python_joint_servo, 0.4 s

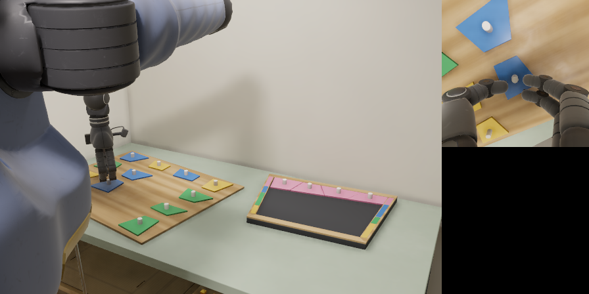R joints 94 14 -115 93 -69 4 -38, 752 12 38, -3 -4 -100, -90 -43 4, 24, tips 0 -24 158, 15 22 160, -15 22 160. Torso joints 756. Base. Camera -517 -470 600, 94 8 -33, 8 -100 0
arm.servo_j([1.647, 0.252, -2.002, 1.618, -1.199, 0.067, -0.661])
arm.gripper.move(0.024)
arm.move_thumb(0.000, -0.024, 0.158)
arm.move_index(0.015, 0.022, 0.160)
arm.move_middle(-0.015, 0.022, 0.160)
torso.move(0.756)
base.move(0.000, 0.000, 0.000)

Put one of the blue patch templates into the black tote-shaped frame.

arm.servo_j([1.644, 0.253, -2.002, 1.618, -1.197, 0.064, -0.661])
arm.move_thumb(0.000, -0.025, 0.158)
